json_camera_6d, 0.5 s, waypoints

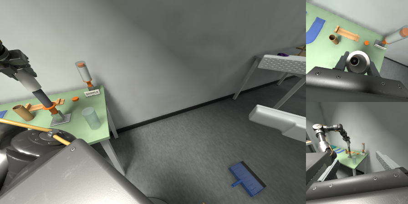R 157 -24 153, -82 -33 47, 56 -67 50, 110. L -561 -116 492, -28 33 90, 85 -35 40, 48. Camera 536, 0 -75 -66
{"right": {"position": [0.157, -0.024, 0.153], "rotation": [-0.154, -0.668, -0.728, 0.556, -0.667, 0.496], "gripper": 0.110}, "left": {"position": [-0.561, -0.116, 0.492], "rotation": [-0.451, -0.874, 0.181, 0.846, -0.354, 0.398], "gripper": 0.048}}

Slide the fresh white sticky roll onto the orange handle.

{"right": {"position": [0.157, -0.024, 0.153], "rotation": [-0.154, -0.668, -0.728, 0.556, -0.667, 0.495], "gripper": 0.110}, "left": {"position": [-0.561, -0.073, 0.530], "rotation": [-0.451, -0.874, 0.181, 0.846, -0.355, 0.397], "gripper": 0.047}}
